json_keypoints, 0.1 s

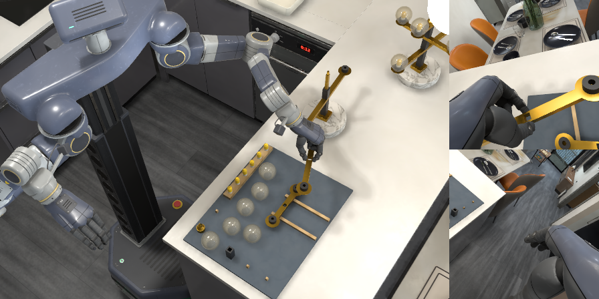R 342 -370 392, 1 0 -100, 99 15 1, 96, tips 15 -12 123, 21 106 124, 4 106 125, -13 107 122, -28 104 102. L 572 263 175, 10 -18 -98, -88 -48 0, 3, tips 15 -35 124, 16 -61 125, 7 -45 63, -10 -43 56, -22 -41 51. Base. Camera 1111 -613 1614, -43 41 -80, 76 64 -8
{"right": {"points": [341.1, -369.9, 512.4, 284.4, -378.4, 392.1, 399.1, -361.1, 392.7], "thumb": [15.0, -12.0, 123.1], "index": [21.1, 105.7, 124.2], "middle": [4.0, 106.3, 125.3], "ring": [-12.5, 106.7, 121.6], "little": [-28.1, 104.4, 102.2]}, "left": {"points": [560.1, 284.5, 292.6, 562.2, 257.4, 175.1, 582.5, 268.4, 175.2], "thumb": [15.2, -34.8, 124.1], "index": [16.2, -61.0, 125.3], "middle": [6.8, -44.8, 63.0], "ring": [-10.0, -43.1, 55.8], "little": [-21.6, -41.2, 51.0]}, "base": [0.0, 0.0, 0.000]}

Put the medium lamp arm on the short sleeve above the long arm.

{"right": {"points": [340.7, -370.0, 512.2, 283.9, -378.5, 391.9, 398.6, -361.2, 392.5]}, "left": {"points": [540.1, 319.6, 318.6, 547.5, 294.2, 201.2, 563.4, 306.3, 201.2], "thumb": [20.5, -67.9, 108.0], "index": [21.9, -28.0, 108.2], "middle": [6.8, -44.9, 63.0], "ring": [-10.1, -43.4, 55.6], "little": [-20.9, -40.4, 51.7]}}
